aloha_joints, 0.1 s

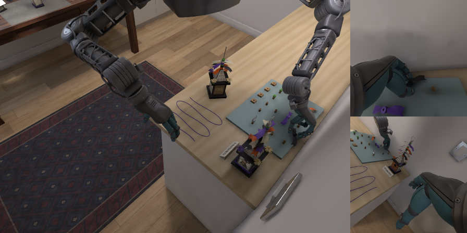R joints -24 56 23 122 76 -68 -25, 412 -385 1016, 1 0 -100, 78 63 0, 96, tips 15 -12 123, 21 106 124, 4 106 125, -13 107 122. L joints 68 34 -106 89 35 -67 125, 568 164 838, 5 -21 -98, -72 -69 11, 27, tips 15 -26 124, 24 -68 125, 6 -68 125, -10 -40 66. Torso joints 446. Base. Camera 815 -533 1612, -55 28 -79, 43 90 1
[1.195, 0.586, -1.847, 1.548, 0.616, -1.175, 2.187, 0.29, 0.015, -0.026, 0.124, 0.024, -0.068, 0.125, 0.006, -0.068, 0.125, -0.010, -0.040, 0.066, -0.415, 0.974, 0.409, 2.129, 1.328, -1.192, -0.445, 1.00, 0.015, -0.012, 0.123, 0.021, 0.106, 0.124, 0.004, 0.106, 0.125, -0.013, 0.107, 0.122, 0.446, 0.000, 0.000, 0.000]

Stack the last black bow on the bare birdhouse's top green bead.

[1.190, 0.582, -1.846, 1.538, 0.611, -1.170, 2.189, 0.29, 0.015, -0.026, 0.124, 0.023, -0.069, 0.125, 0.006, -0.068, 0.125, -0.010, -0.040, 0.066, -0.415, 0.974, 0.409, 2.128, 1.329, -1.192, -0.445, 1.00, 0.015, -0.012, 0.123, 0.021, 0.106, 0.124, 0.004, 0.106, 0.125, -0.013, 0.107, 0.122, 0.446, 0.000, 0.000, 0.000]
